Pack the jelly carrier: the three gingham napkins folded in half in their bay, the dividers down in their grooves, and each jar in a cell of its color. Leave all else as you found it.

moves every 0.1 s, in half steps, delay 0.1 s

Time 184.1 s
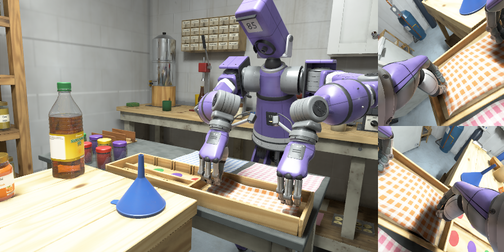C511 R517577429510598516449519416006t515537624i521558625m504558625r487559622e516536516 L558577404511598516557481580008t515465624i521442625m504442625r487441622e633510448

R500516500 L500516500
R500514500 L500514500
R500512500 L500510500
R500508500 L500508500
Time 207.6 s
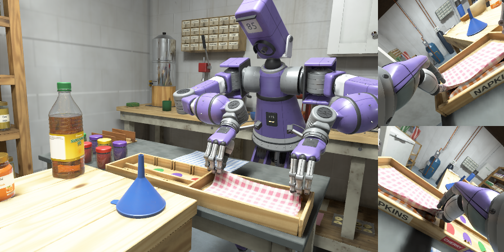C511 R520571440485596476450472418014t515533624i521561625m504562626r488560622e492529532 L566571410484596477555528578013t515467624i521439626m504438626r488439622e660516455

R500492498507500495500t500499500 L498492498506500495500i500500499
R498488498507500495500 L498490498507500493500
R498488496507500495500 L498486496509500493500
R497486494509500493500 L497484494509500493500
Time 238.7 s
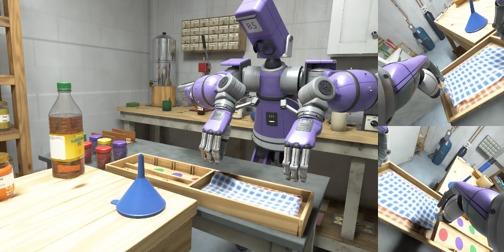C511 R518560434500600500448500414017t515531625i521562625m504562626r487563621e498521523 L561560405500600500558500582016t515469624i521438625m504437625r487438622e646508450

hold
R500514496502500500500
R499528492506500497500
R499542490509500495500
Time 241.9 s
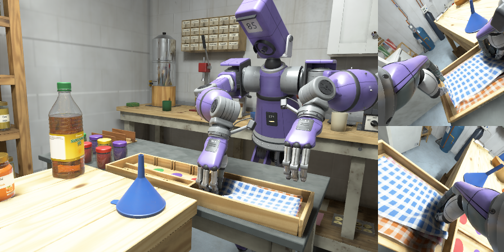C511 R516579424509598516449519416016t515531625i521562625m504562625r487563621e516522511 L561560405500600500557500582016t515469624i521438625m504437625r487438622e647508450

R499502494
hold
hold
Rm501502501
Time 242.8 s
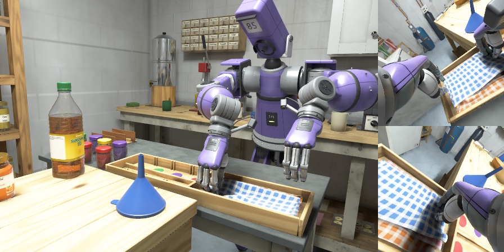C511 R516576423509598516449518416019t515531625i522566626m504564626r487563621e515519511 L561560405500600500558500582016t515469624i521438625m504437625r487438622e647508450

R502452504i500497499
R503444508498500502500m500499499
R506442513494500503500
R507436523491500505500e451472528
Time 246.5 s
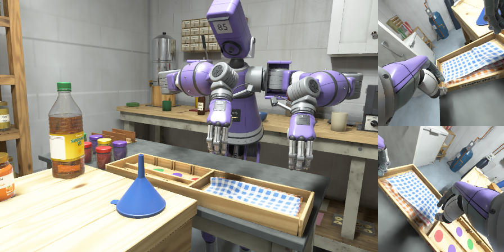C511 R520554436502600508476508403017t515531625i521563625m504562625r487563621e478510515 L568560424500600500531500595016t515469624i521438625m504437625r487438622e637508492

hold
R481498514t500496500i500503500m500504500r500504500 L502498504t500505500i500494500m500495500r500494500
R459496533498502500500t500495500i500505500m500505500r500505500 L505494509t500511500i500489500m500489500r501489500
R437496551498504500500 L508488517498502500500t500516500i500484500m500484500r501489500
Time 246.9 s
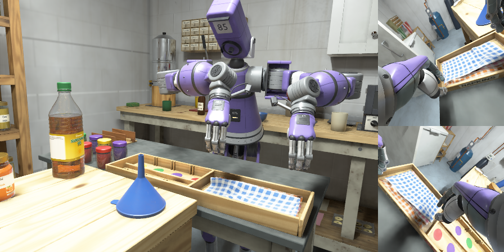C511 R517553438502600507476508403022t515528625i522565625m504565625r487566621e473510517 L569560425500600500531500595025t515473624i521433625m504433625r487433622e638508493

R425494563498504500500 L510486521t500518500i500482500m500482500r501486500
R419494568498504500500e412500558 L512486521498502500500t500518500i500482500m500482500r500485500
R419494570498504500500e415496566 L512488521498502500500t500519500i500482500m500482500r500482500
R418496574498504502500 L512488521t500519500i500482500m500482500r500481499
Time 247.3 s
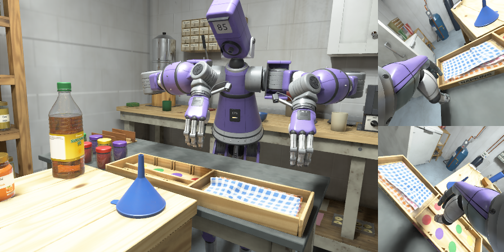C511 R501552452501600505473505404026t515526625i522568625m504567625r487568621e455511529 L571557429500600498532502595069t515495624i521411625m504410625r488414622e642507496

R422496573500506500500 L512488521498502500500t500517499i500484499m500483500r500483499
R422498575500506500500 L512488521t500511499
R424498575498504500500 L512488521500504502500i500495499r500492500
R424498575498504502500e444494589 L512488521r500494500
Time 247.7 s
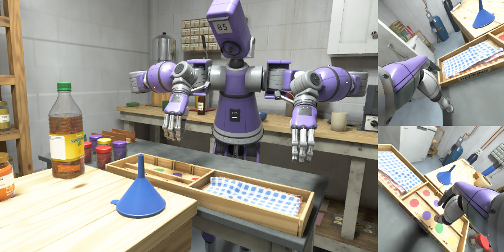C511 R485552467501600503469503405026t515526625i522568625m504567625r487568621e441511545 L574555434499600497534503594096t515512623i521395624m504394625r488397621e647506499

R424498577500504502500e450490592 L512490521498502500500
R424498577500504500500e457490598 L512490521498502500500
R426500577498504500500e462492607 L512490521498502500500
R426500579498506500500 L512490521
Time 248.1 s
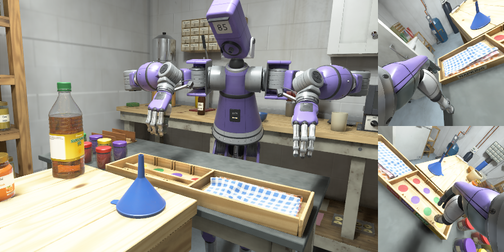C511 R469551482501600501466501406026t515526625i522568625m504567625r487568621e431510565 L576552438498600496535505594096t515512623i521394624m504394625r488393621e651506502

R428498579498506500500 L512492521498502500500
R428500579500504500500 L514494520
R427500581500506500500 L514492520498504500500
R429502581500506500500 L512490521
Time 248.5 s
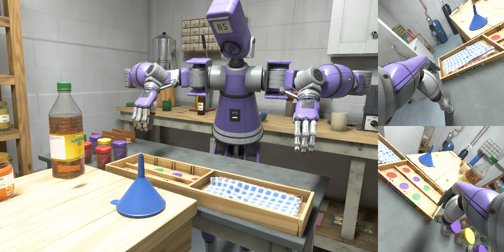C511 R454551499500600500463500407026t515526625i522568625m504567625r487568621e428507589 L579551442498600494537506593096t515512623i521394624m504394625r488393621e654505506

R429504583500506500500 L512492521
R427504585500506500500 L515492522500502500500
R430504589502506500500 L517492522498502502500
R432504590502508500500e536482607 L514492520
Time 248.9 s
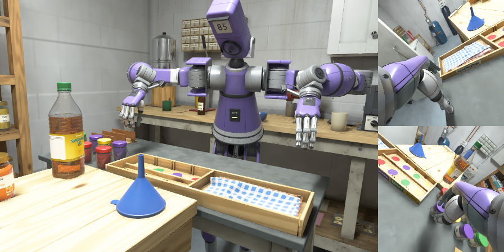C511 R439552516500600500459500409026t515526625i522568625m504567625r487568621e432502612 L582549447497600493538507592096t515512623i521394624m504394625r488393621e658505510

R436506590500508500500 L514494520498502500500
R442506587500506500500 L512494519
R446506589502506500500 L512494515498502500500
R451506586500506500500 L510496513
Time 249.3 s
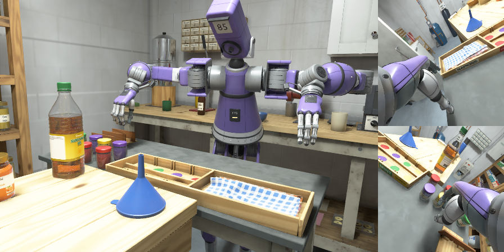C511 R427553534500600500455500411026t515526625i522568625m504567625r487568621e441498631 L584548450497600492539509592096t515512623i521394624m504394625r488393621e661505514

R457508585500506500500e554488566 L507496511
R464510593e560490566 L505496509
R469510598502504500500e564492563 L505494507
R476510603e569490561 L505494506
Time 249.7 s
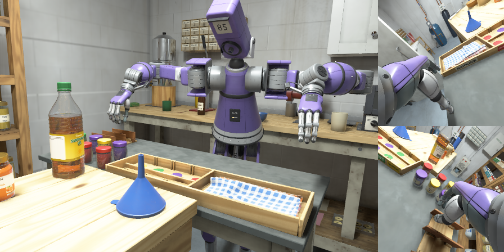C511 R419555553500600500452500412026t515526625i522568625m504567625r487568621e453496645 L586547452497600492539509592096t515512623i521394624m504394625r488393621e663505516

R481512601500504500500e571494554 L505496506
R486516588500504500500e561498543 L503498506
R489520576500504500500e552504534 L502498504
R492528557502504500500e535508522
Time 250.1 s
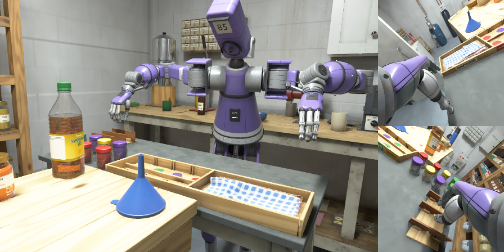C511 R416558572500600500450500414026t515526625i522568625m504567625r487568621e466496654 L586546454497600492539509592096t515512623i521394624m504394625r488393621e663504517

R495534541
R497536527
R500530514
R501516506
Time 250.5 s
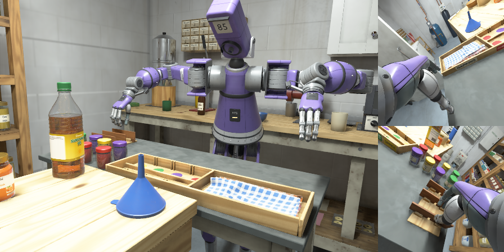C511 R415565578500600500449500414026t515526625i522568625m504567625r487568621e469497656 L586546454497600492539509592096t515512623i521394624m504394625r488393621e664504517

R500506502
hold
hold
R500506500
R500514500
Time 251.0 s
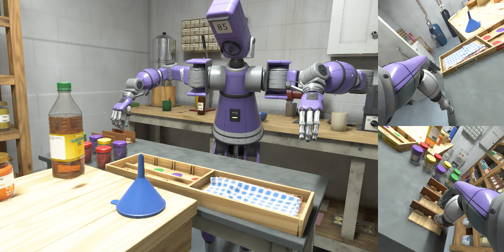C511 R415566578500600501448501414026t515526625i522568625m504567625r487568621e469497656 L586546454497600492539509592096t515512623i521394624m504394625r488393621e663504517

R500522500
R500528500
R500530500
R500530500
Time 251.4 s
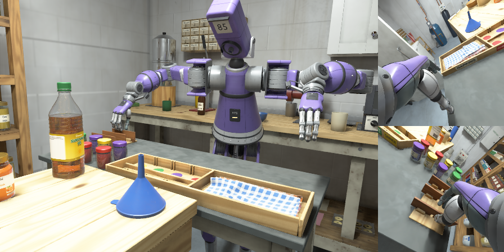C511 R415571578500600501449501414026t515526625i522568625m504567625r487568621e468499656 L586546454497600492539509592096t515512623i521394624m504394625r488393621e663504517

R500524500
R500518500
Re500512500
hold
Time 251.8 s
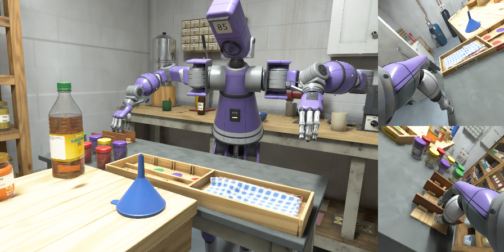C511 R415575578500600500448501414026t515526625i522568625m504567625r487568621e467500655 L586546454497600492539509592096t515512623i521394624m504394625r488393621e663504517

hold
hold
Rt500504500i499497500m500498500r500498500
Rt500507500i499495500m500496500r500495500
Ri500495500
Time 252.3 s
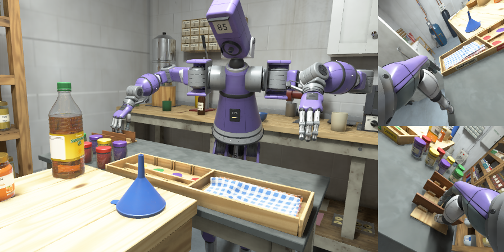C511 R415575578500600501448501414022t515529625i521565626m504566625r487566621e467501655 L586546454497600492539509592096t515512623i521394624m504394625r488393621e663504517

Rt500506500i500494500m500496500r500495500
Rt500505500i500494500m500496500r500495500
Rt500505500i500494500m500496500r500495500
Rt500505500i500494500m500496500r500495500
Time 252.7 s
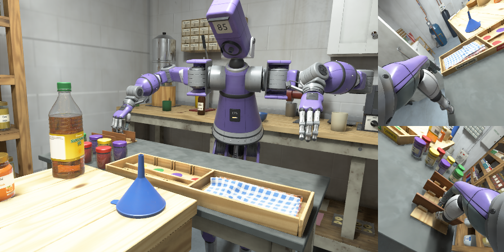C511 R415575578500600501448501414009t515536625i521558626m504561625r487560621e467501655 L586546454497600492539509592096t515512623i521394624m504394625r488393621e663504517

Rt500505500i500494500m500496500r500495500
Rt500505500i500494500m499496501r500495500
Rt500501499i500499499m499495500r500495500
Rm500495500r500499500
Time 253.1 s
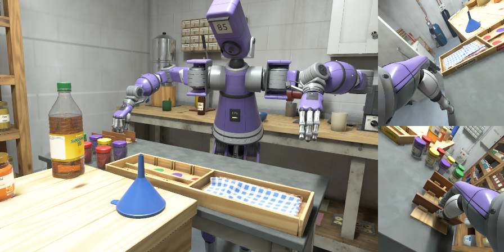C511 R415575578500600501449500414003t515538625i521555627m504556626r487555622e467501655 L586546454497600492539509592096t515512623i521394624m504394625r488393621e663504517

Rt500505499i500497499m500499500r500499500
Rt501513497i500491498m500499499r500499499
Rt502520494i499487497m500497498r500498499
Rt502524490i498485494m501494496r501496499
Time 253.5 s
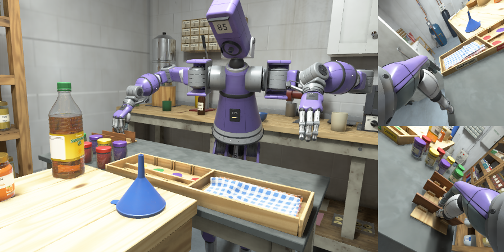C511 R415575578500600501449501414001t515539625i522554627m504555626r487554622e467501655 L586546454497600492539509592096t515512623i521394624m504394625r488393621e663504517

Rm501494497
Ri499484494
Rt503523491r500496498
hold
